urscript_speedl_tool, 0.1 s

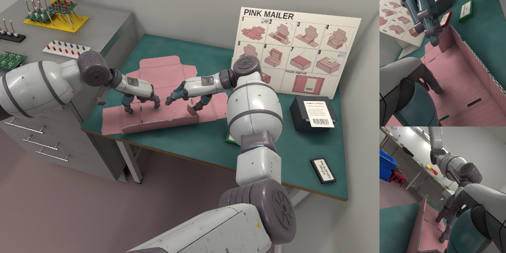R -27 658 556, -50 86 10, -86 -49 -12, 58, tips 20 4 153, 21 110 154, 9 54 93. L -178 717 594, -2 99 10, -96 0 -26, 53, tips 22 -8 153, 22 -108 155, 9 -54 93. Base. Camera 740, 0 82 58, 100 0 0

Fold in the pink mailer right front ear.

speedl(in_tool([0.081, 0.070, 0.066, 0.05, 0.16, -0.24]), a=5) # right
rq_move(137) # right
set_thumb([0.000, 0.000, 0.000]) # right
set_index([0.000, 0.000, 0.000]) # right
set_middle([0.000, 0.000, 0.000]) # right
speedl(in_tool([0.000, 0.000, 0.000, 0.00, 0.00, 0.00]), a=5) # left
rq_move(136) # left
set_thumb([0.000, 0.000, 0.000]) # left
set_index([0.000, 0.000, 0.000]) # left
set_middle([0.000, 0.000, 0.000]) # left
set_base([0.000, 0.000, 0.00])
